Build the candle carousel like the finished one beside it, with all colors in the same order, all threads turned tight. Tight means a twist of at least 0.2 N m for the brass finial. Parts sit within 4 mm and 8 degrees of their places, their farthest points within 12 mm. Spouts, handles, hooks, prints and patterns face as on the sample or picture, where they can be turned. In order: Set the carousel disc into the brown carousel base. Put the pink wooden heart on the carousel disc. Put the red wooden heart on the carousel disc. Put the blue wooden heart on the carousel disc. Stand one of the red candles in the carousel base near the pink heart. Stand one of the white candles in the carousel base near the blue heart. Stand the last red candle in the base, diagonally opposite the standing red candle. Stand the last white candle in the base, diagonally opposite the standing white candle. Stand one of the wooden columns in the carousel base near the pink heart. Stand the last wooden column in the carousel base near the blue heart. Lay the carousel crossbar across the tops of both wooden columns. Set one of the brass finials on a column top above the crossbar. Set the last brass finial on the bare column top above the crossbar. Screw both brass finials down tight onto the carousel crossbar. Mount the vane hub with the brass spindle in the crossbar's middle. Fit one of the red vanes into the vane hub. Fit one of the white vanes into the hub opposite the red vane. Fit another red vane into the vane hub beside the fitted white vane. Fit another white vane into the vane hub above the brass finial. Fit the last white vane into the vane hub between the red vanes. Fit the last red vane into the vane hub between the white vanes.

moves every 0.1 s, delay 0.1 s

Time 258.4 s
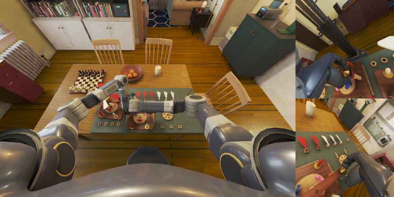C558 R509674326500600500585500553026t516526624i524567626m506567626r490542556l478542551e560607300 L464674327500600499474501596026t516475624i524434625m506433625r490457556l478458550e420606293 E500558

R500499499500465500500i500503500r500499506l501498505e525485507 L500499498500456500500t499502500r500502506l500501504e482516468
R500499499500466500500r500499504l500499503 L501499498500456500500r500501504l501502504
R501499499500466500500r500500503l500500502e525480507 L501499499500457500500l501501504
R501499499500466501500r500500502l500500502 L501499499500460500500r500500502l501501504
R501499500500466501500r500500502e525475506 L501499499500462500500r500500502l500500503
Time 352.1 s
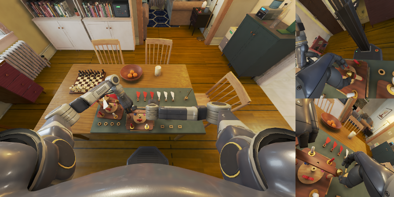C558 R509669326500600500509500600033t515523624i524571625m507571625r490540566l479539559e584608292 L464670327500600500437500578034t516478624i523428625m506429625r490460566l478461559e412606287 E500558

R500505499500484501500e514486504 L500508499
R501505499500484501500 L500507499
R501504499500484500500 L501505499
R500503499500485500500
R500502500500486500500
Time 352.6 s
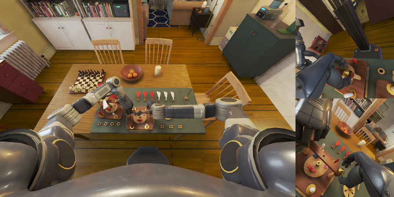C558 R509671326500600500478500598034t515523624i524571625m507571625r490540566l478539560e591601293 L464675327500600500437500578034t516478624i523428625m506429625r490460566l478461559e413607287 E500558

R500502499500487500500
R501502499500487500500
R501502499500487500500e505485506 Lm500499500
R500503500500490501500
R500505499
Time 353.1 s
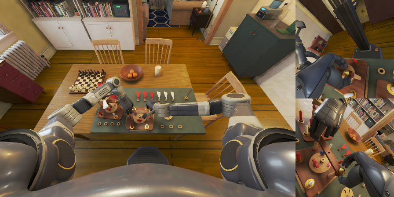C558 R509673326501600500454500589034t515523624i524571625m507571625r490540566l478539560e595595295 L464675327500600500437500578034t516478624i523428625m506429625r490460566l478461559e413607287 E500558

R500505498500499500500 L500499498
hold
hold
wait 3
L500499500
hold
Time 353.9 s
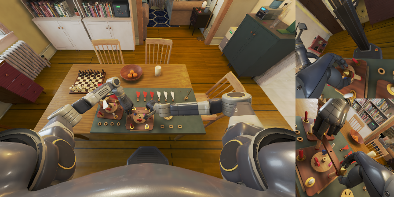C558 R509675326500600500450500587034t515523624i524571625m507571625r490540566l478539560e595594295 L464675327500600500437500578035t516478624i523428625m506428625r490460566l478461559e413607287 E500558

hold
hold
Rt500504500i500495500m500495500 Lt499495500i500505500m500505500
hold
Rt500504500i500495500m500495500 Lt500495500i500505500m500505500
Rt500503500i500495500m500495500 Lt500496500i500505500m500505500
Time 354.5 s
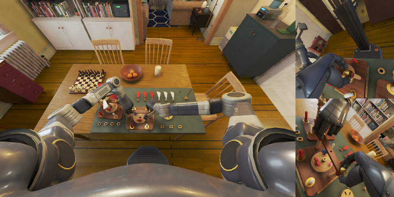C558 R509675326500600500450500587026t515526624i524566625m506567625r490540566l478539560e595594295 L464675327500600500437500578026t515474624i523433625m506433625r490460566l478461559e413607287 E500558

Rt500503500i500495500m500495500 Lt500501500i500505500m500505500
Rt500499500i500497500m500497500 Lt500501500i500505500m500505500
Rt501510498i499495499m500495498r500500499l500500499 Lt501494499i500503499m500502499
Rt502521493i498491496m499491495r500500497l501500497 Lt502481495i499507498m499506497r500499498l501500498
Rt503529489i498486494m499486493 Lt503471490i498511496m499511495r500500497
Rr500500497l501501497 Lt503470488i498514495m499513494l501500497
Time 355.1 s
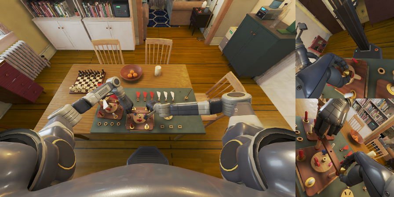C558 R509675326500600500450501587019t515529624i523563625m506563625r490540564l479539558e595594295 L464675327500600500437500578019t515471624i524437626m506437625r490459564l479461558e413607287 E500558

Ri498486495m499486494r500500497 Lt503470489i498515495m500514494r500500497
Rr500500497l500500498 Lt503471489i498515494l500500498
Rr500500497l500500498 Lr499500497l500500498
Lr499500497l500499498
R500499500500506500500r500501497l500501498
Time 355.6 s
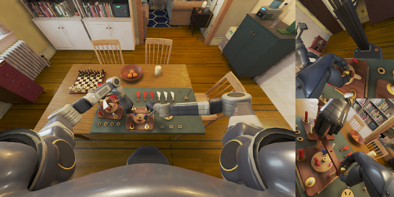C558 R509675326500600500450500587018t515530624i524562625m505563625r490540560l479540554e595594295 L464675327500600500437500578018t516471624i524438625m506438625r490460560l479461555e413607287 E500558

R500499500500515500500 Lr500499497l500499498
R501499500501522500500e489522492
R501499499501526500500t506528490r499501499l500501498
R501499500500528500500 Lt502470488i497514495m499513494r500499499l500499499
R501499500500528500500e478522494
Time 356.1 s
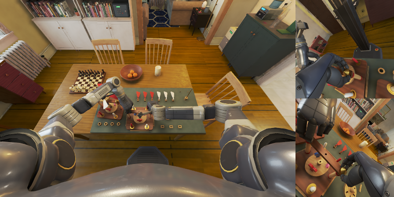C558 R509675326500600500482500598018t510530623i525561625m505563625r490541557l478541552e591603292 L464675327501600500437500578018t516471624i524438625m506438625r490459557l478460552e413607287 E500558

R501499499500526499500t511528490r500501499
R501499499500522499500 Lr500499499l500499499
R501499499500517500500t513528490r500501499
R501499499500513500500
R501499498500509500500t515528489
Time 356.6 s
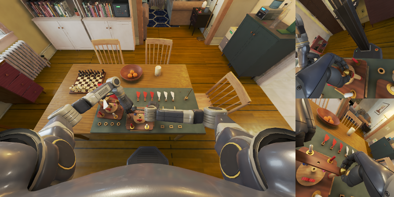C558 R509675326500600500522501597016t508530623i525561624m505562625r490542556l478542551e581613288 L464675327500600500437500578018t515471624i524438625m506438625r490458556l478458551e413607287 E500558

hold
Rt517527489i496486495
R501499499
hold
Rt518528489
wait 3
Rt509515496i497492498m500493497 Lt501485496i499508498m500507498
Rt499500500i500499500m500499500 Lt500501500i500501500m500501500
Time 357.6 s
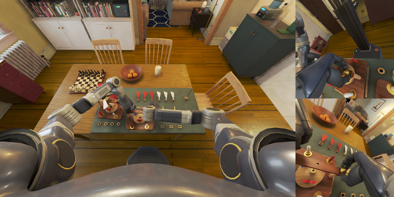C558 R509675326500600500527500596017t511530624i525562625m505563625r490543556l478542551e579614288 L464675327500600500437500578018t515471624i524438625m506438625r490458556l478458551e413607287 E500558

R502499499t500499500i500501500m500501500 Lt500501500i500499500m500499500
Rt500498500i500502500m500503500 L500500499t500502500i500497500m500497500
Rt501497500i500503500m500504500 Lt500502500i500496500m500496500
Rt502493500i500508500m500508500r500499502l500499501 Lt500507500i500492500m500492500r500501502l500501501
Rt503494500i499508500m501507500r500497503l501497503 Lt500506500r500503503l501503503
R500500499t503496500i499505500r500498506l501498505 Lt500503500r500501506l501502506
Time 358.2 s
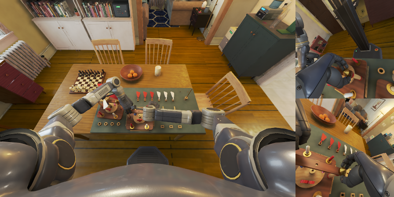C558 R509675326500600500528501596028t511524624i525567625m505568625r490542556l478541551e579614288 L464675327500600500437500578029t515476625i524432626m506432625r490458556l478458551e413607287 E500558

Rt503499500r500499504 Lr500501504l501501503
Rr500500503l500500502 Lr500500503l500500502
Rr500500502l500500502 Lr500500502l500500502
Rr500500502 Lr500500502
R500498499r500500502l501500502 L500498499r500500502
R500497499r500500502 L500497499r500500502l500500502
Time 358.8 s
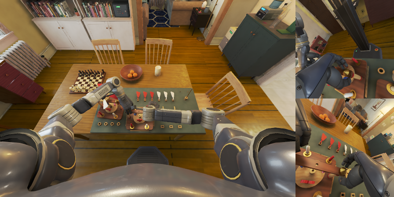C558 R509675326500600499528501596037t515521624i524572625m506572625r490540563l478539557e579614288 L464675327500600500437500578036t515479625i524428626m506428625r490460563l478460557e413607287 E500558

R501494499r500500502l500500502 L500493499r500500502
R501489499e501495505 L501489498
R501484499l500500501 L501485499l501500501
R500482499 L500482499
R500486499 L500485499
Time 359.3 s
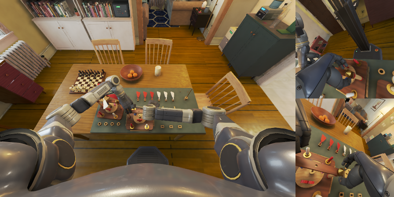C558 R509670326500600500528501596037t515521624i524572625m506572625r490540566l478539559e580613289 L464670327500600500437500578036t515479625i524428626m506428625r490460566l478461559e412606287 E500558

R500493499
hold
hold
R501500499
hold
R502499499t500496500i499505500m500505500 L500499498
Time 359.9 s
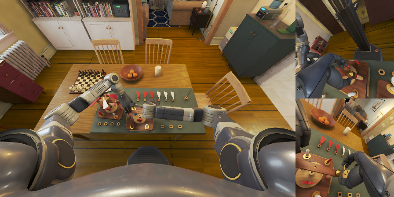C558 R509667326500600499528501596037t515521624i524572625m506572625r490540566l478539559e580612290 L464667327500600500437500578036t515479625i524428626m506428625r490460566l479461560e411605287 E500558

R508498500500501500500 L500495498500497500500
R515499502 L501491499500492500500
R525508504501501500500e520496493 L501488499500486500500e491500492
R532517505501501500500e525496489 L501485499500483500500
R537524507500502500500e526496485 L500481499500481500500
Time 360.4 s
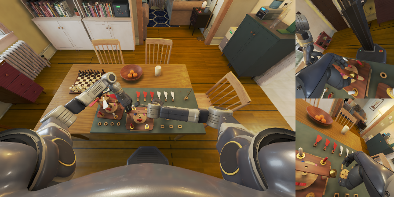C558 R517669328500600500529500596045t514517624i523577625m506577625r490540566l478539559e585611288 L464663327500600500426500567036t515479625i524428626m506428625r490460566l479461560e409605284 E500558

R539527507e525496484 L500480499500481500500
R539529507500501500500e522496484 L500480498500481500500
R537530507500501500500e518496486 L499480499500481500500
R535530507500502500500e514497488 L497481499500481500500
R533530506e510499489 L494482499500481500500
